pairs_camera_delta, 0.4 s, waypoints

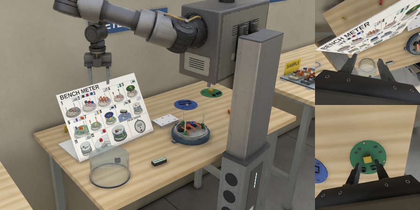R 330 -128 2195, -2 90 44, 70 -30 65, 41. L -248 -102 1531, -1 90 43, 100 -1 4, 60. Base. Camera 893, 1 -90 -43

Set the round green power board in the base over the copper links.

R: position x=-1 y=+36 z=+19 rotation rx=-0.3 ry=+0.4 rz=-0.7 | L: position x=+0 y=+0 z=+0 | base forward=+0 left=+0 turn_left=+0.0
